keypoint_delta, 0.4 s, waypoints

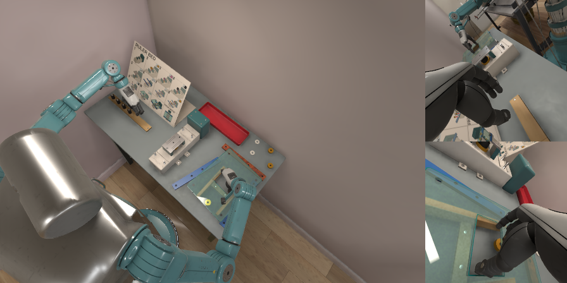R 140 1077 320, 0 100 0, -31 0 95, 52, tips 16 2 125, 16 96 125, 6 44 74. L -311 984 644, 0 100 0, -75 0 66, 34, tips 15 -22 124, 24 -72 125, 6 -72 125. Base. Camera 1120, 6 90 44, 100 -7 0

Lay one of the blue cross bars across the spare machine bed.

R498499500496500510501500491t500509500i499490501m500500497 L500500500496501504503501498t500500500i500500499m500500500 B500500500
